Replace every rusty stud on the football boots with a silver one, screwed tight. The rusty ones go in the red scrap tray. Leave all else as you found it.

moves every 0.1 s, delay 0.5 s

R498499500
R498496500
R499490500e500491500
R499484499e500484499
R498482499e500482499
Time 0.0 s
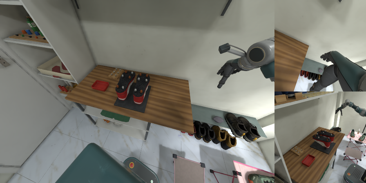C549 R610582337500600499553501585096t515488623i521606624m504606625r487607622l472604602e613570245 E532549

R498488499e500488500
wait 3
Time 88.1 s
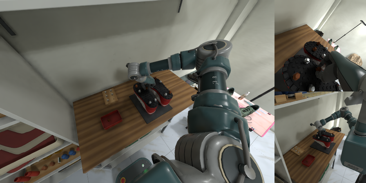C549 R519624362500600499579501561003t515534624i516560625m507545563r490542556l478542551e571546328 E470549

hold
hold
hold
Rt500513496i501488496r500501500
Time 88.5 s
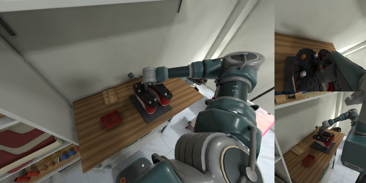C549 R518624363500600499508501600003t515534624i516560625m507545563r490542556l478542551e590551316 E470549

R500500499500503501500t500504499i500496499
R500500499500505500500t500499500i500501500r500499500
R500500499500510500500t500499500r500499500
R500500499500528500500t500499500i500502500
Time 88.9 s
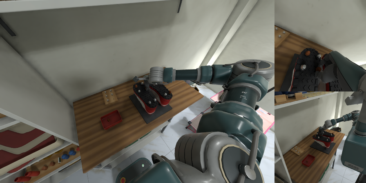C549 R518624363500600500485500599004t516534624i516560625m507545563r490542556l478542551e597554309 E470549

R499499498500546500500t500498500i500502500
R498499498501557500500t500494500i500506500m500500502r500500501l500499501e454490536
R498499498501559499500m500500504r500498503l500500503
R498498498500560499500i500503500m500500506r500499506l501498505
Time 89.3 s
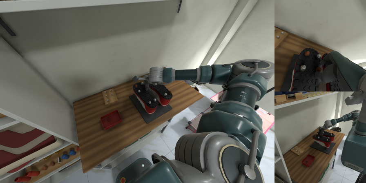C549 R519624363500600500489500599006t515532625i516561625m507545563r490542556l478542551e597554310 E470549

R499499497500560499500t500499500m499500506l500499503
R499499498500560499500i499500500m499500505r500500503l501498503e461500518
R499499498500560500500m500500502r500500502l501499503e464495514
R498498499500560500500m500500502r500500502e469490510
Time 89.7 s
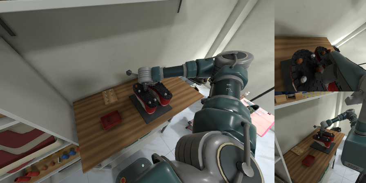C549 R518624363499600500550500587012t515528625i516566625m507545564r490541557l478541552e585551319 E470549

R498498498500559500500m500500502r500500502l500500502
R499498499500559500500r500500502
R500500499500559500500l500500501e493509503
R500500499500559500500m500499501r500500501
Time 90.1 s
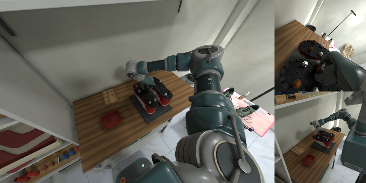C549 R519624362500600500597500523015t515526625i515568625m506544571r490540563l479539557e568551329 E470549

R499499499500559500500
R499499499500559501500
R500499499500558501500
R501500498500558500500
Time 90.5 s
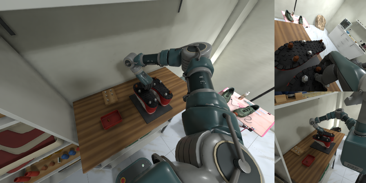C549 R518623362500600501588500452015t515526625i515568625m506544573r490540565l479539559e559550332 E470549

R501500499500559500500
R500500499501559500500
R500499499501555500500
R500499498501536501500
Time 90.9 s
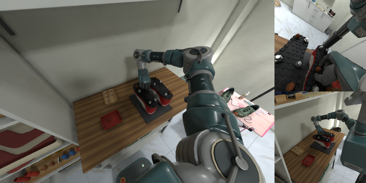C549 R518623363500600500514500401015t515526625i515568625m506543574r490540566l479539560e562553331 E470549

R500499498501515501500
hold
hold
hold
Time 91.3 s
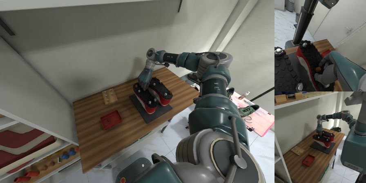C549 R518624363501600499437500422015t515526625i515568625m506543574r490540566l479539560e576555325 E470549

R501499498500502500500t499506500i500495500
R501499498500504500500
R500500498500504500500t500506500i500495500
Rt500506500i500495500
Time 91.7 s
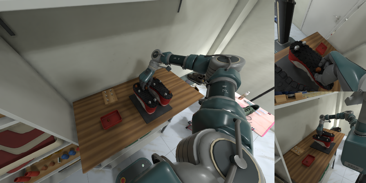C549 R518623363500600500422500438015t515526625i515568625m506543574r490540566l479539560e584556321 E470549

Rt500503500i500495500
R500499498500498500500t500500499i501494500
R500499498500495500500t501506498i501495498
R499499499500491500500t502514496i502490496m500500498r500500498l500500498
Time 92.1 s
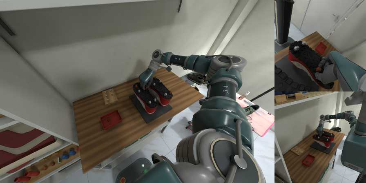C549 R518623363500600499420500441008t515531625i515564625m506543574r490540566l479539560e584556320 E470549

R499499499500483500500t502519494i503485494m500500497r500500497l501500497
R499499498501473500500t501519494i502484494m500500497r500500497
R499499498501459500500t501518494i502484494m500500497r500500497l501501497e467499519
R499499498500449500500m500500497r500500497
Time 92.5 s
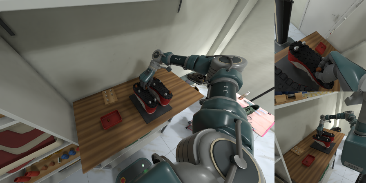C549 R518623363500600499420500440005t515532625i515560626m506543574r490540566l479539560e585556320 E470549

R499498498500443500500m500500497r500500497l500500498
R499498498500441500500m500500497r500500497l500500498e464495514
R500498498500441499500
R500498498500441499500m500500497r500501498l500501498e475491508
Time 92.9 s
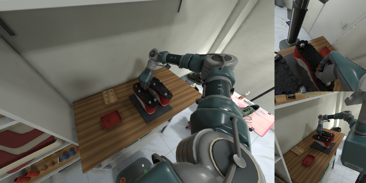C549 R518624363500600500440500420003t515534625i516560625m506543571r490540563l479539557e580556323 E470549

R500498498500441499500e480483505
R500498498500441499500m500500497r500501498l500501498
R500498498501441499500
R501498498500442500500
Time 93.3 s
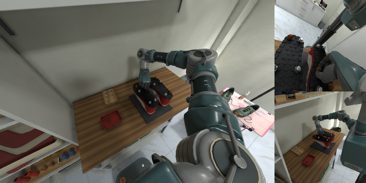C549 R518623362499600500515500401003t516534625i516560625m506544567r490540559l479540554e566555330 E470549

R501498498500442500500t500517494m500501499r499502499l500501500e512487495
R501498498500442499500
R501498498501441500500e529497489
R501498499500442500500
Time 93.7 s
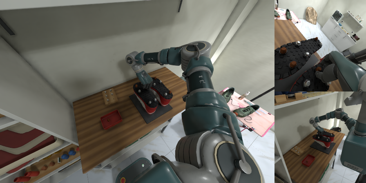C549 R519623362500600500582500443003t516534625i516560625m507544564r490541557l478541552e559549332 E470549

R501498499500442500500
R501498499500443500500
R500497498500452501500e544514475
R501496499501465501500
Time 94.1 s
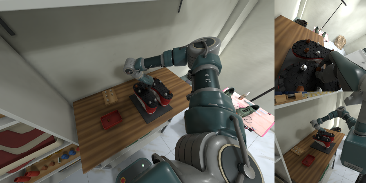C549 R519623362500600500598500521004t516534625i516560625m507545563r490543556l478542551e563545330 E470549

R500491499501481501500
R499487499500492500500
R498485499
R499488499
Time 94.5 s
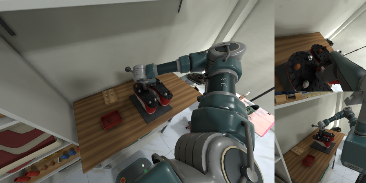C549 R519623362500600499553500585003t514534624i516560625m507545563r490543556l478542551e579546323 E470549

R500493498
R501497498t504517494
hold
hold
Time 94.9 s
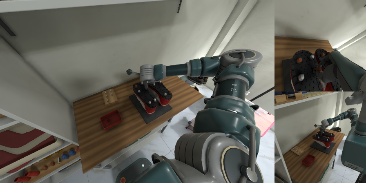C549 R518620362500600500531500595003t514534624i516560625m507545563r490543556l478542551e588549317 E470549

hold
R493495495501503500500
R486492489501506500500
R473492481500508500500
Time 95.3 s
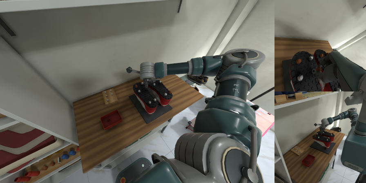C549 R519617362500600500531500595003t514534624i516560625m507545563r490543556l478542551e588549317 E470549

R464495474500510500500
R457499469500511500500
R455502467500511500500
R455507467500511500500
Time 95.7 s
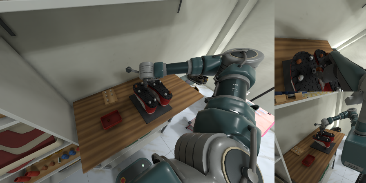C549 R517616362500600500534500594003t515534624i516560625m507545563r490543556l478542551e588548317 E470549

R457513468500511500500e438502518
R459521470500511500500
R461527471500511500500e440508510
R464532473500511500500e439510505
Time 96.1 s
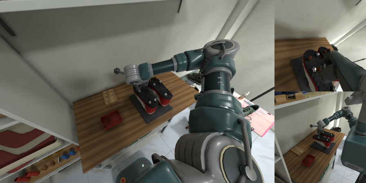C549 R503615351500600500547500588003t515534624i516560625m507545563r490543556l478542551e574545326 E470549

R465534474500511500500e442516501
R466536475500511500500
R466536475500511501500
R467536475500511501500
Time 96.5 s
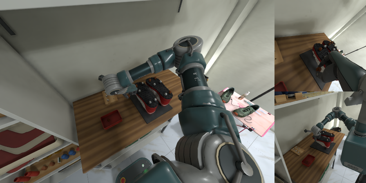C549 R486621340500600500560500580003t515534624i516560625m507545563r490543556l478542551e549545334 E470549

R467536475500511500500e451520487
R467535476500511500500e451520483
R468533477500511501500e458523482
R475528480500510501500
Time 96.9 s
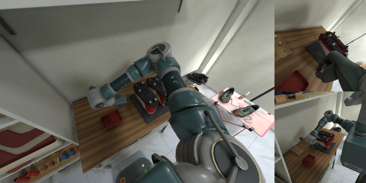C549 R472634330500600500572499570003t515534624i516560625m507545563r490543556l478542551e526551335 E470549

R482519486500507501500
R490509493500504500500
R496503497
hold
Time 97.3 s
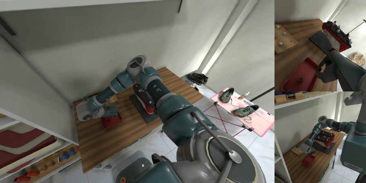C549 R459650320501600500582499557003t515534624i516560625m507545563r490543556l478542551e506562330 E470549

hold
hold
hold
hold
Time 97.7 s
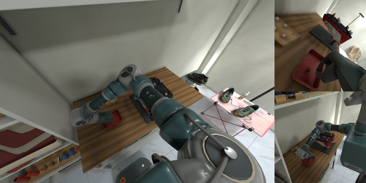C549 R452657316500600500587499550003t515534624i516560625m507545563r490543556l478542551e497570325 E470549

R500499500
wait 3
R500509498
R501518497
R501521497
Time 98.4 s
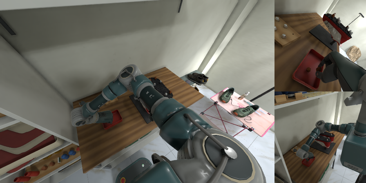C549 R452656316500600500587500550003t515534624i516560625m507545563r490543556l478542551e497570325 E470549

R500516497
R500512497
R500509498
hold
R500501499
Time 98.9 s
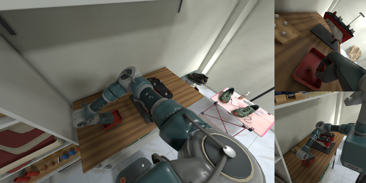C549 R453661316500600500587500550003t515534624i516560625m507545563r490543556l478542551e496572325 E470549

hold
hold
hold
R500499499500499500500t501508498i501491498
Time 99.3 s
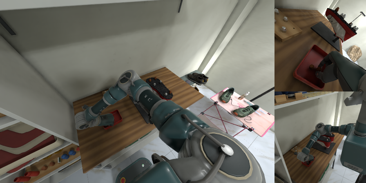C549 R453666315500600500587500550003t515534624i516560625m507545563r490543556l478542551e496575323 E470549

R500499499500498500500t499500500i500499500
R500498499500497500500t500499500i500501500
R500496499t500499500
R500489499t501498499i500502499
R499481500t501498500i500502500
R497471507t500491500i499508500m500499504r500500503l501498502
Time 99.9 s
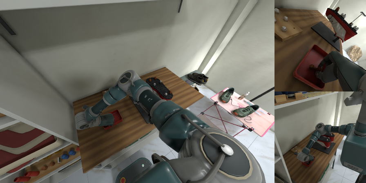C549 R453666315500600500586500551004t515534624i515561626m507545563r490543556l478542551e496576323 E470549

R495467517500498500500t500489500i500510500r500499504l500499503
R491477533500492500500i500508500m500499508r501497505l501498505
R487491546500485500500t500496500r500498505l500499504
R485500554500477500500m500500506r500500504l500500502
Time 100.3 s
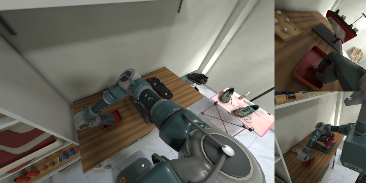C549 R453663315500600500585500553008t515531624i515563625m507545563r490543556l478542551e496574324 E470549

R484501556500472500500r500501503l500500502
R484501555501469500500r500500502e514502506
R484501554501468501500r500500502
R486503550500468501500r500499501l501500501e519507507
